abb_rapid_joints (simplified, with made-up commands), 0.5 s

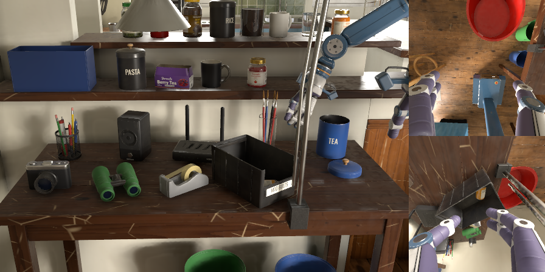R joints 131 13 74 8 -30 -111, 740 -295 227, 47 12 -88, -7 99 9, 46, tips 0 -38 145, 12 24 147, -12 25 147. L joints 135 0 52 0 -82 90, 661 225 360, 0 0 -100, 0 -100 0, 126, tips 0 75 145, 12 -74 147, -12 -74 147. Torso joints 665. Camera 1039 875 642, -3 -93 -37, -100 3 0
T_ROB_R: MoveAbsJ [131.2,12.7,73.7,7.9,-29.6,-110.6], v10, fine, tool0;
T_ROB_R: g_MoveTo 45.9;
T_ROB_R: Set_thumb [0.0,-38.2,144.8];
T_ROB_R: Set_index [11.5,24.4,146.6];
T_ROB_R: Set_middle [-11.5,25.2,147.0];
T_ROB_L: MoveAbsJ [135.4,0.0,52.3,0.0,-82.1,89.9], v10, fine, tool0;
T_ROB_L: g_MoveTo 126.1;
T_ROB_L: Set_thumb [0.0,75.1,145.4];
T_ROB_L: Set_index [11.5,-74.1,146.5];
T_ROB_L: Set_middle [-11.5,-74.1,146.5];
Set_torso [664.6];

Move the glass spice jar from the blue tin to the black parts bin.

T_ROB_R: MoveAbsJ [131.4,12.8,73.6,7.3,-30.1,-110.2], v10, fine, tool0;
T_ROB_R: g_MoveTo 46.1;
T_ROB_R: Set_thumb [0.0,-38.3,144.7];
T_ROB_R: Set_index [11.5,24.3,146.5];
T_ROB_R: Set_middle [-11.5,24.9,146.9];
T_ROB_L: MoveAbsJ [135.4,0.0,52.4,0.0,-82.1,89.9], v10, fine, tool0;
